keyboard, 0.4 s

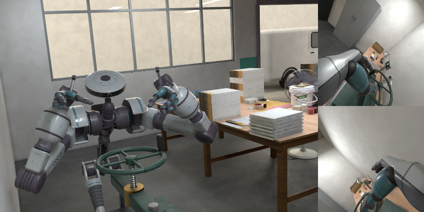R -378 225 1397, 77 20 -61, -59 -14 -79, 119, tips 21 -14 152, 30 130 154, 6 130 155. L -27 273 1439, -59 34 -74, -81 -16 57, 48, tips 21 -24 153, 30 -92 154, 6 -91 154. Camera 1596, -1 19 98, 100 7 0

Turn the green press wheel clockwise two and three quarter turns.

L> d1 f6 s83 k7 j1 x4 thumb 0 -2 0 index 0 2 -1 middle 0 1 1
